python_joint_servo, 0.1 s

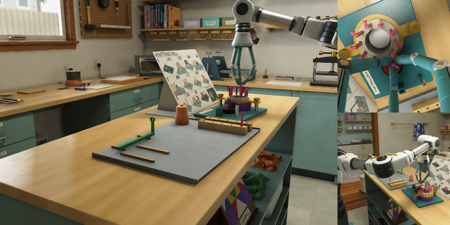R joints 106 76 -84 77 -90 107 66, 511 -524 138, -1 3 -100, -43 90 3, 3, tips 0 -8 199, 7 4 199, -7 4 199. Torso joints 279. Camera 278 780 311, 39 -89 -23, -92 -40 -1
arm.servo_j([1.847, 1.322, -1.462, 1.347, -1.568, 1.867, 1.159])
arm.gripper.move(0.003)
arm.move_thumb(0.000, -0.008, 0.199)
arm.move_index(0.007, 0.004, 0.199)
arm.move_middle(-0.007, 0.004, 0.199)
torso.move(0.279)

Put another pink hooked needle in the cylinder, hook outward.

arm.servo_j([1.836, 1.324, -1.464, 1.350, -1.566, 1.855, 1.161])
arm.gripper.move(0.000)
arm.move_thumb(0.000, -0.003, 0.198)
arm.move_index(-0.001, 0.000, 0.196)
arm.move_middle(0.002, -0.001, 0.196)
